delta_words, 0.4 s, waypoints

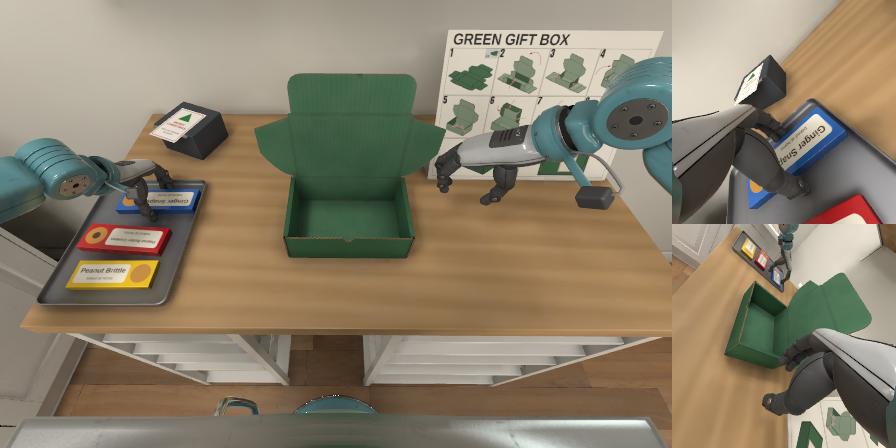R 214 358 322, 7 99 13, -88 0 48, 50, tips 16 14 124, 21 79 125, 4 79 125. L -388 491 416, 0 100 1, 0 1 -100, 74, tips 15 -2 125, 21 -91 125, 4 -91 125. Base. Head 0 54. Camera 509, 0 81 58, 100 0 0

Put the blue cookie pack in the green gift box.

R right 0 close 1i500500500m500501500 L down 1 close 10t500496500i500506500m500505500
